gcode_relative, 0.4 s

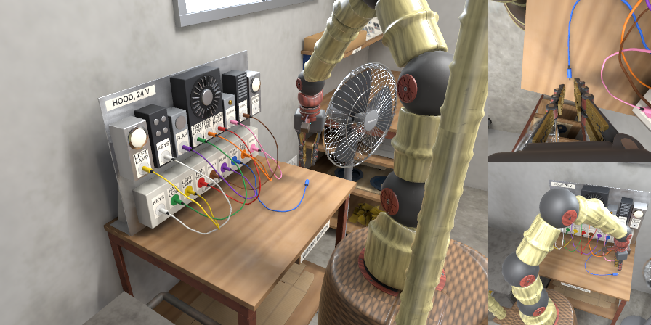R 425 -325 96, 4 -11 -99, 94 33 0, 19. Camera -63 692 679, 53 -71 -47, -81 -58 -4

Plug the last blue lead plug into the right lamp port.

G91 G1 X-1.3 Y3.8 Z-9.7
